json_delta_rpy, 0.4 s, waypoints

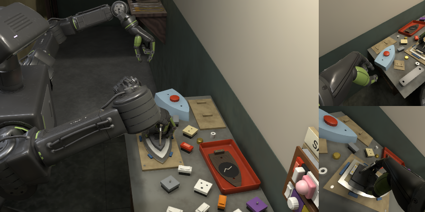R 438 74 45, 0 -1 -100, 100 -2 0, 52, tips 15 12 125, 24 79 125, 6 78 125, -10 42 56, -22 42 50. L 437 427 163, -7 -33 -94, -98 20 0, 7, tips 16 -31 124, 15 -63 125, 7 -43 74, -10 -40 66, -22 -39 59. Base. Camera 271 -856 782, 15 82 -55, 99 -16 3

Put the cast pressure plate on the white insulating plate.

{"right": {"position": {"x": 0.3, "y": 0.3, "z": -1.7}, "grip": 0.38, "thumb": {"thumb_x": 3.3, "thumb_y": 37.7, "thumb_z": -10.2}, "index": {"index_x": -2.2, "index_y": -19.6, "index_z": -4.1}, "middle": {"middle_x": -0.4, "middle_y": -19.0, "middle_z": -5.5}, "ring": {"ring_x": -0.1, "ring_y": 0.2, "ring_z": 0.0}, "little": {"little_x": 0.7, "little_y": -0.8, "little_z": 0.6}}, "left": {"position": {"x": -0.1, "y": -0.1, "z": 0.4}, "thumb": {"thumb_x": 0.1, "thumb_y": 0.2, "thumb_z": 0.0}, "index": {"index_x": -0.1, "index_y": 0.7, "index_z": -0.1}, "middle": {"middle_x": 0.0, "middle_y": -0.1, "middle_z": 0.2}, "ring": {"ring_x": 0.0, "ring_y": 0.0, "ring_z": -0.3}, "little": {"little_x": 0.1, "little_y": 0.0, "little_z": 0.0}}, "base": {"forward": -0.1, "left": 0.1, "turn_left": 0.0}}
